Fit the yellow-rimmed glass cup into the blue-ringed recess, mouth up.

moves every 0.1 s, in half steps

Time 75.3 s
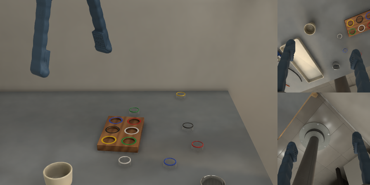C525 R594539472500600500562500578124e677483479 L472554398500600500562500578124e546512428

L500500500500500500491
L502506503501504502500
L505516511504508502481
L514534524508514504500
L522552540511516505472
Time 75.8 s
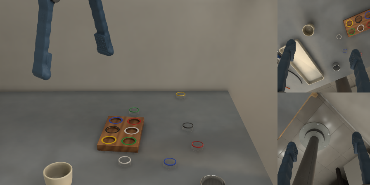C525 R594539472500600500562500578124e677483479 L473556399499600502565499576115e548514428

L536568560512520507500
L546576580513522505491
L554576594514526507500
L559570602514528507491
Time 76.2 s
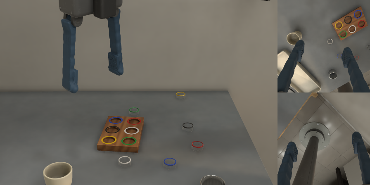C525 R594539472500600500562500578124e677483479 L479567411496599509574497567087e558524431

L563564607517528508500
L566556612517530508500
L553544590516524506500e570558496
L533526557e536562485
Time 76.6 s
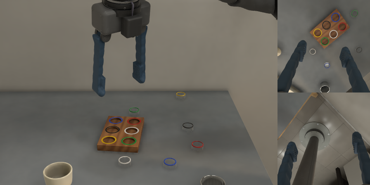C525 R594539472500600500562500578124e677483479 L490577428494598519584495554078e573535432

Le503566479
Le485566474
Le478562471
L506504513503504501491e489554473
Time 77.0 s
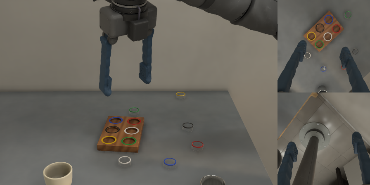C525 R594539472500600500562500578124e677483479 L491578431493598521585495552078e573546428

L525516544507512503500e518548481
L540524570511520505500e538548482
L537520562e533544480
L521512534507510503500e510540479
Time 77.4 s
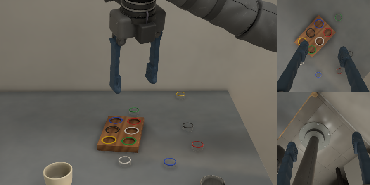C525 R594539472500600500562500578124e677483479 L496581439493597525589495545069e576554424

L511506519506506501491e498534479
L525514544509512503500e505550468
L544522579513520505490e512572453
L561530606516526509500e513588436
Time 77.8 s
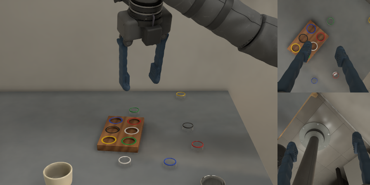C525 R594539472500600500562500578124e677483479 L500583446493595529592495539050e577562419

L569532617517530508491e508586432
L573534620517530508500e510568440
L573534620519530507500e508554451
L573536620519528507500e509542460
